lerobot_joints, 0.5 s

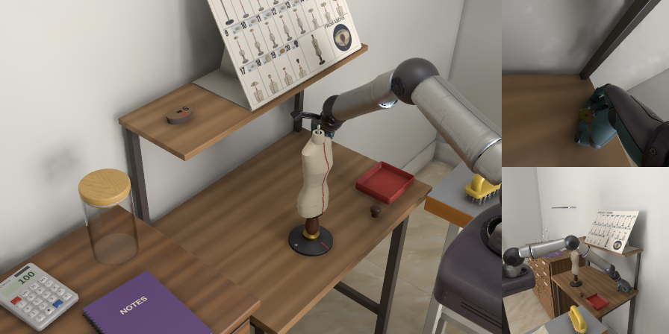R joints 21 80 0 49 -35 19 56, 740 -285 -4, 5 5 -100, 71 -71 0, 15, tips 17 24 106, 18 65 108, 6 43 74, -10 40 66, -21 39 60. Torso joints 665. Base. Camera -146 976 1070, 54 -59 -60, -74 -67 0
{"j1.pos": 21.2, "j2.pos": 80.1, "j3.pos": -0.4, "j4.pos": 48.5, "j5.pos": -35.3, "j6.pos": 18.6, "j7.pos": 55.6, "grip.pos": 16, "thumb_x.pos": 17.1, "thumb_y.pos": 24.3, "thumb_z.pos": 106.4, "index_x.pos": 17.6, "index_y.pos": 65.3, "index_z.pos": 107.8, "middle_x.pos": 6.4, "middle_y.pos": 43.4, "middle_z.pos": 74.4, "ring_x.pos": -9.7, "ring_y.pos": 40.0, "ring_z.pos": 66.3, "little_x.pos": -21.5, "little_y.pos": 38.9, "little_z.pos": 60.1, "t1.pos": 664.8, "forward.pos": 0.0, "left.pos": 0.0, "turn_left.pos": 0.0}

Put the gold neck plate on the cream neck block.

{"j1.pos": 21.2, "j2.pos": 78.7, "j3.pos": -0.4, "j4.pos": 50.2, "j5.pos": -35.3, "j6.pos": 18.3, "j7.pos": 55.4, "grip.pos": 9, "thumb_x.pos": 17.0, "thumb_y.pos": 28.4, "thumb_z.pos": 105.0, "index_x.pos": 17.5, "index_y.pos": 61.7, "index_z.pos": 106.3, "middle_x.pos": 6.5, "middle_y.pos": 43.4, "middle_z.pos": 69.3, "ring_x.pos": -9.7, "ring_y.pos": 39.9, "ring_z.pos": 61.2, "little_x.pos": -20.5, "little_y.pos": 39.5, "little_z.pos": 56.2, "t1.pos": 664.7, "forward.pos": -0.1, "left.pos": 0.1, "turn_left.pos": 0.0}
